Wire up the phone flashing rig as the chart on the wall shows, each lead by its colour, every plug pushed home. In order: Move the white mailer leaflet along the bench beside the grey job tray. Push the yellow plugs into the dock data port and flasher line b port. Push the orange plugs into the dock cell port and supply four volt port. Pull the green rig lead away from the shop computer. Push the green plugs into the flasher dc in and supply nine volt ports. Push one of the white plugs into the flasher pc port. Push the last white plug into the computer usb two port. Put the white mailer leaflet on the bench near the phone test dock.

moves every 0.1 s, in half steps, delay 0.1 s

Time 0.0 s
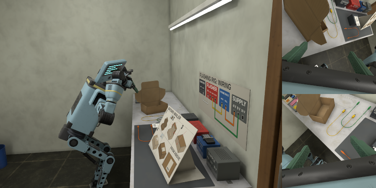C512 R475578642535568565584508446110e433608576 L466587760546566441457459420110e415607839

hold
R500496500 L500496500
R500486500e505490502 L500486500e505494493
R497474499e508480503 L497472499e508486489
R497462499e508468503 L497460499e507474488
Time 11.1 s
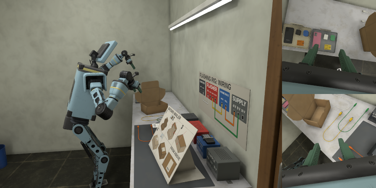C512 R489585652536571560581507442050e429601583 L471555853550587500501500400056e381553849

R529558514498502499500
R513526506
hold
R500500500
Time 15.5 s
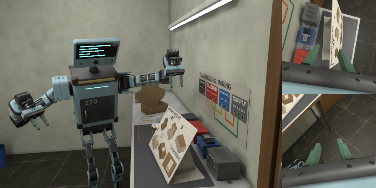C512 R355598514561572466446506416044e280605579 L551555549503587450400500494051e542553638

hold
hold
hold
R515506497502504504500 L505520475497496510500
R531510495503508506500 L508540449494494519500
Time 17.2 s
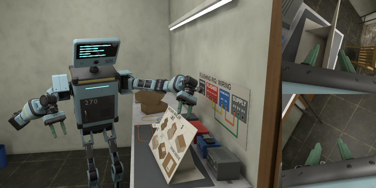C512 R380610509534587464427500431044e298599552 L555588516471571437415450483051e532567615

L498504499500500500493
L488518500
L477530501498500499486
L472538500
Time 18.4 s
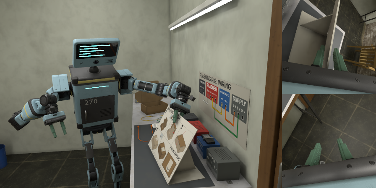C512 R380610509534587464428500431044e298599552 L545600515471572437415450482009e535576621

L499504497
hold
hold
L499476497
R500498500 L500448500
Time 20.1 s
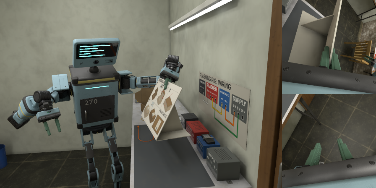C512 R378601499534587464428500431044e300595547 L534555547472572437415451482003e544561644

R498496464 L473420575
R499494462 L472420576497500501500
R499494462 L472418576
R498492464 L473418575
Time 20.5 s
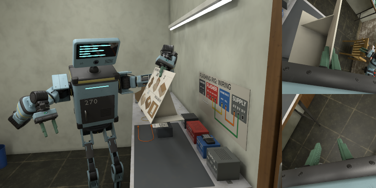C512 R377600490534587464428500431044e304594544 L527536566472572437415451482003e545554652

R496494463 L473420572
R497494461 L473422572
R499494465 L474424570
R498494471 L479432562e492462514
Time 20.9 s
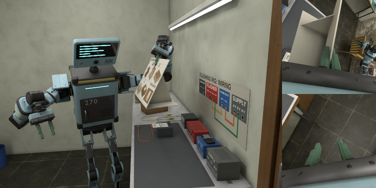C512 R377599482534587464428500431044e307593542 L522520582472572437415451482003e544547654

R498498483 L486460536e495474513
L495484513e498490508
hold
hold
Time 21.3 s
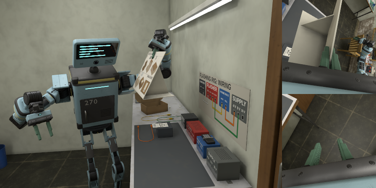C512 R377598479534587464428500431044e308592541 L519513589472572436415451483003e543544656

B499501501
B494503507
B483508517
R500496504498500499500 B470514529
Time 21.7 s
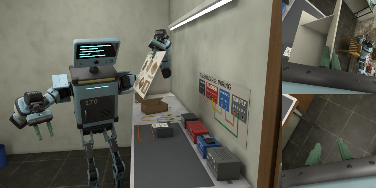C512 R379599480535587465429500430044e311593542 L520513591472572436415451481003e543544662

B459520540
B451523549
B445525554
B443526556
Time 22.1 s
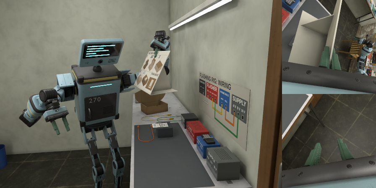C512 R400598499539587469438500421044e326593553 L526513628481571433418450471003e539544704

B444526556
B448524552
B454522546
B463518537
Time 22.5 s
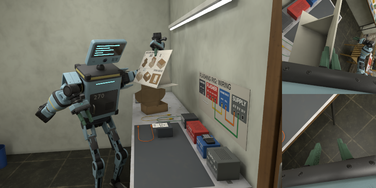C512 R423598528544586475451500413044e341593568 L527513676492571430424450458003e528544750

B473512527
R500504494 L501500492 B486506514
B496503505
B500503502
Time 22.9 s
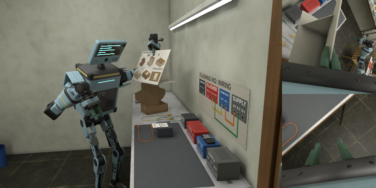C512 R431597541546586478458500409044e345593574 L524513696497571430427451453003e523544765

B500506505
B498511509
B497515513
B496518515
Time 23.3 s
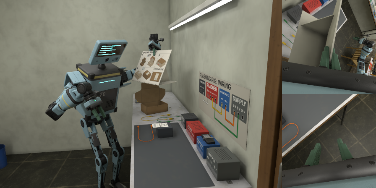C512 R436598543546586480459500409044e351593576 L527513699498572430428451452003e524544771

B495521518
B494525520
B494527523
B494529525
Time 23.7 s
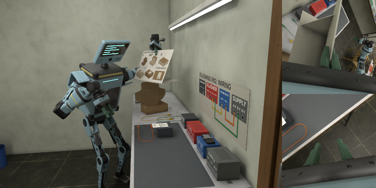C512 R448598552547587482464500407044e360593580 L531513712501572430430451448003e525544783

B493532527
B492534529
B492535530
B492536531
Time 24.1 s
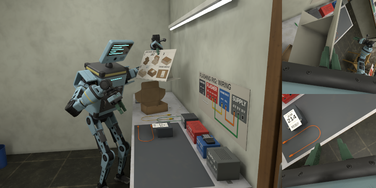C512 R471598572548587486472500404044e382593592 L539513738507572431435451442003e525544811

B492538532
B492539533
B491539533
B491539534
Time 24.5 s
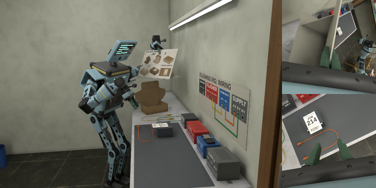C512 R492598594549587491482500402044e402593606 L543513767514572432441451436003e523544838

B491539533
B491538533
B492537532
B492536530
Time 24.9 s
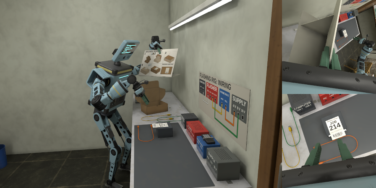C512 R511598619550587496492500400044e421593622 L545513796521572433448451431003e518544865

B493534528
B493532527
B494530526
B494528524
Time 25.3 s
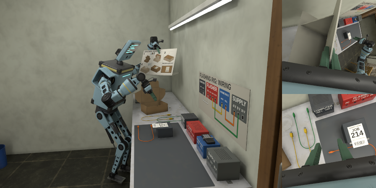C512 R526598642550587500500500400044e435593637 L545513821527571435454451426003e512544887

B495524521
B495521518
B496518515
B497515513
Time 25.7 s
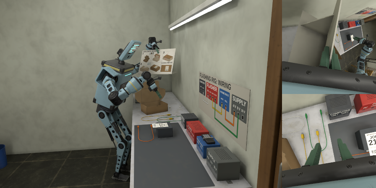C512 R534598657550587503506500400044e442593645 L543513837530571437458451424003e507544898

B498512510
B499508507
B499504503
hold
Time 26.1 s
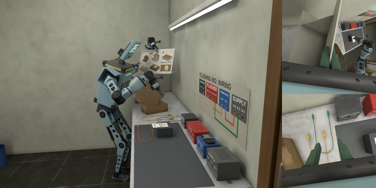C512 R538598666550587504509500400044e447593651 L542513847532571438460451423003e504544906

hold
hold
hold
hold
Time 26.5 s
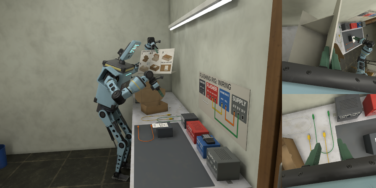C512 R538598666550586504509500400044e447593652 L541513846532572438460451423003e504544907

hold
hold
R485500508 L494534503500508500500
R472500516 L489570508498514500500
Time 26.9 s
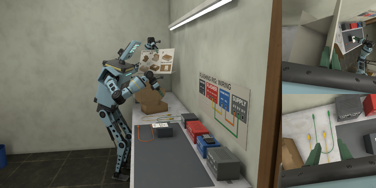C512 R537598667550586505509500400044e446593651 L541516846531572437458451424003e503546908

R463500522 L484594513498518502500
R459498525 L480600513500520502500
R457500523 L479606511500522502500
R457502523 L481606511500522502500
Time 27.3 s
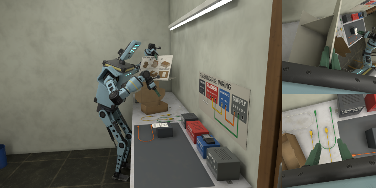C512 R529598672550586504509500400044e440593649 L538537849521571433448450431003e489557920

R461502522500500502500 L482604513503522504500
R463502524 L482606515503522504500
R465506524 L486606512500522502500
R468508525 L494602511500526502500
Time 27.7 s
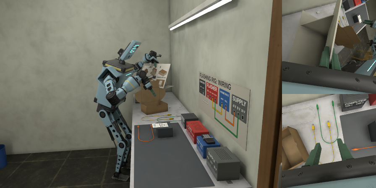C512 R521599677550587504508500400044e434593648 L535560851510571430437450440003e473559926

R468512527 L509588507500534502500
R474518530 L529570504500542502500
R485526531 L546548499500550502500
R493534531 L558532495498556502500e614528452
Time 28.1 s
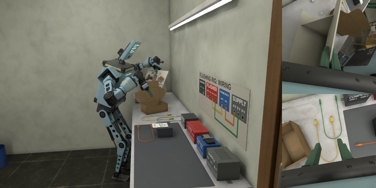C512 R515602684550587504508500400044e430594648 L540576852487572431422450462003e483562923

R501536530 L560524493498556500500
R504536528 L554522494498552498500
R503524518 L542528496498536500500
R500512510 L530532497500518500500
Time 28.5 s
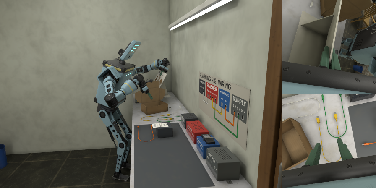C512 R516609689550587504508500400044e431598649 L552582851463571440414450494003e503567910

L518536499
L510540498
R500500500 L504540499
L500542500
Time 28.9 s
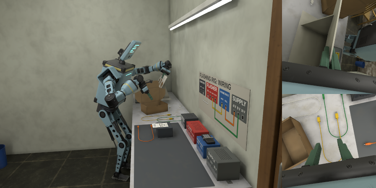C512 R516610690550587504508500400044e431598650 L554591851462572441413450496003e505569909

L500542500
L500538500
L498524500
L498508500500500502500
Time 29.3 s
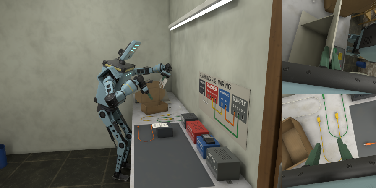C512 R516610690550587504508500400044e432598650 L554598851462572441413450495003e504572910

hold
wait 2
L500500500
L500504500
L500506502500502502500
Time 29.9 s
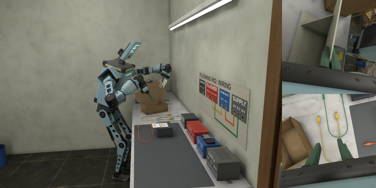C512 R516610690550587504508500400044e432598650 L554599851462571441413450495003e504572910

L500506502
L502506500
L500506500
L500506500
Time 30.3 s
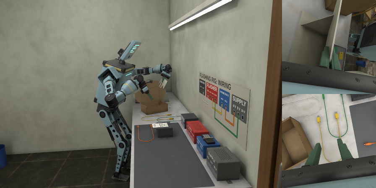C512 R516610690550587504508500400044e432598650 L555600851461572442414450496003e504572909

L500498500500500502500
L500498500498500502500
hold
hold
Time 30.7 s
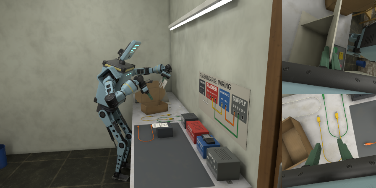C512 R516610690550587504508500400044e432598650 L555600851461572442414450495003e504572909

hold
hold
L500500498498500500540
L500500498498500500540
L500500500498500500538
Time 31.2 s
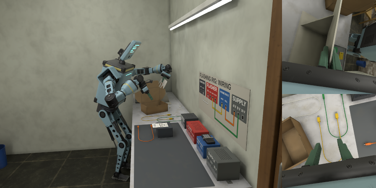C512 R516610690550587504508500400044e432598650 L554600851461572442413450496021e504572909

hold
hold
hold
L500498500
L508478501
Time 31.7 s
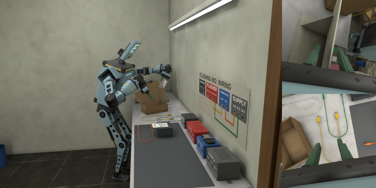C512 R516610690550587504508500400044e432598650 L555600851461572442414450496045e504572909

L518450499
R503494506500502500500 L523434490500496498500
R508488513500504500500 L521430479501494496500
R519474531500510500500 L511436456501488492500
